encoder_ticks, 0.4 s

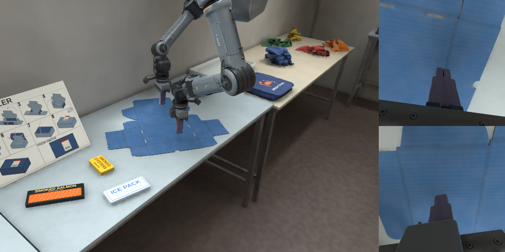R joints 53 15 -110 69 -49 -23 -90, 373 -92 49, 0 0 -100, -79 62 0, 0. L joints -32 10 -30 102 22 -67 53, 161 133 53, 0 0 -100, -68 73 0, 0. Torso joints 698. Base. Camera -369 1272 818, 34 -79 -51, -91 -42 5
2654,2221,791,2839,1487,1785,1029,0,1679,2164,1703,3205,2301,1283,2653,0,698,0,0,2048

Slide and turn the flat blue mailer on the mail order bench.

2630,2201,781,2812,1510,1780,1023,4,1745,2135,1900,3161,2030,1251,2510,5,698,0,0,2048
